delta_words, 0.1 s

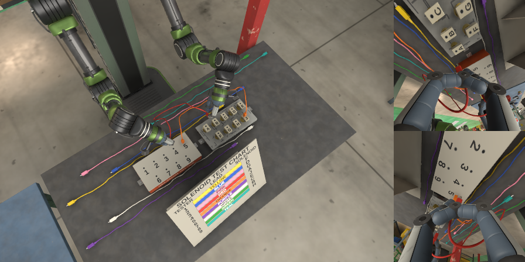R -115 992 352, 30 95 8, -90 25 37, 0, tips 0 -16 148, 12 -21 98, -12 5 142. L 68 985 485, -26 94 -24, 2 -24 -97, 0, tips 0 14 146, 12 22 98, -12 -6 143. Base. Camera 1979, 1 93 38, 100 -1 0

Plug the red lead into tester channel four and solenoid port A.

R right 10 down 57 tipaway 6 ccw 1 tipright 8 open 1t500508497i500500500m500486492 L left 2 down 56 near 9 tipnear 5 cw 1 tipleft 9 open 1t500488496i500500499m500516491 B500500500
